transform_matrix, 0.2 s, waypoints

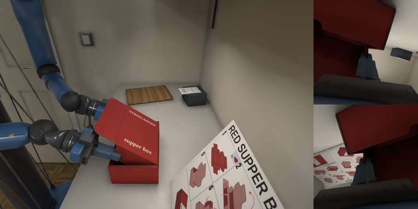R 496 -147 114, 93 3 -36, 3 99 14, 2. L 482 51 114, 93 11 -36, -17 98 -14, 2. Base. Camera 657 -509 518, -9 86 -51, 100 10 -1
right matrix: -0.360 0.026 0.933 0.496 0.137 0.990 0.025 -0.147 -0.923 0.137 -0.360 0.114; gripper: 0.002
left matrix: -0.337 -0.166 0.927 0.482 -0.187 0.976 0.106 0.051 -0.923 -0.138 -0.360 0.114; gripper: 0.002
base: 0.000 0.000 0.000

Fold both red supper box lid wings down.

right matrix: -0.362 0.029 0.932 0.495 0.141 0.990 0.024 -0.147 -0.921 0.140 -0.363 0.114; gripper: 0.036
left matrix: -0.339 -0.173 0.925 0.482 -0.189 0.975 0.113 0.052 -0.922 -0.136 -0.363 0.112; gripper: 0.000
base: 0.000 0.000 -0.001
